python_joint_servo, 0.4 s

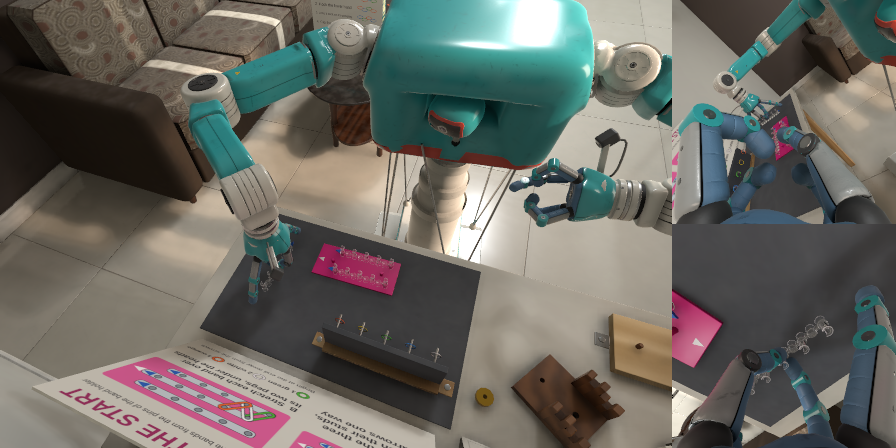R joints 75 64 -58 94 -91 95 -34, 514 -306 24, 0 0 -100, -17 -99 0, 1, tips 0 -6 123, 83 0 118, 0 9 123, -84 0 118. L joints 58 74 -46 125 -25 37 -154, 368 91 181, -11 -98 -16, -99 10 6, 6, tips 0 0 123, 19 0 91, 0 -19 91, -19 0 91. Torso joints 292. Base. Camera 831 -58 649, -56 -21 -80, -27 96 -6
right.servo_j([1.314, 1.115, -1.013, 1.642, -1.584, 1.660, -0.601])
right.gripper.move(0.001)
right.move_thumb(0.000, -0.006, 0.123)
right.move_index(0.083, 0.000, 0.118)
right.move_middle(0.000, 0.009, 0.123)
right.move_ring(-0.084, 0.000, 0.118)
left.servo_j([1.020, 1.285, -0.795, 2.178, -0.441, 0.640, -2.691])
left.gripper.move(0.006)
left.move_thumb(0.000, 0.000, 0.123)
left.move_index(0.019, 0.000, 0.091)
left.move_middle(0.000, -0.019, 0.091)
left.move_ring(-0.019, 0.000, 0.091)
torso.move(0.292)
base.move(0.000, 0.000, 0.000)

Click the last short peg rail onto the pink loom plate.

right.servo_j([1.351, 1.119, -0.999, 1.642, -1.557, 1.700, -0.644])
right.gripper.move(0.000)
right.move_thumb(0.000, 0.004, 0.118)
right.move_index(0.076, 0.000, 0.122)
right.move_middle(0.000, -0.005, 0.116)
right.move_ring(-0.078, 0.000, 0.121)
left.move_index(0.019, 0.000, 0.090)
left.move_ring(-0.019, 0.000, 0.090)
